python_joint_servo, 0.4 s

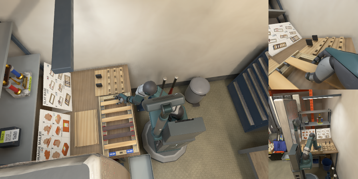R joints -59 37 133 -47 68, 300 476 57, -20 76 -62, 98 19 -7, 20, tips 16 23 124, 16 71 125, 7 45 62. Torso joints 593. Base. Camera -307 342 1640, 40 -3 -91, -15 -99 -3
arm.servo_j([-1.035, 0.644, 2.317, -0.821, 1.191])
arm.gripper.move(0.020)
arm.move_thumb(0.016, 0.023, 0.124)
arm.move_index(0.016, 0.071, 0.125)
arm.move_middle(0.007, 0.045, 0.062)
torso.move(0.593)
base.move(0.000, 0.000, 0.000)

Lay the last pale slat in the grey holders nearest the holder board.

arm.servo_j([-1.035, 0.668, 2.309, -0.837, 1.191])
arm.gripper.move(0.005)
arm.move_thumb(0.018, 0.042, 0.119)
arm.move_index(0.018, 0.053, 0.121)
arm.move_middle(0.007, 0.045, 0.063)
base.move(0.000, 0.000, -0.001)
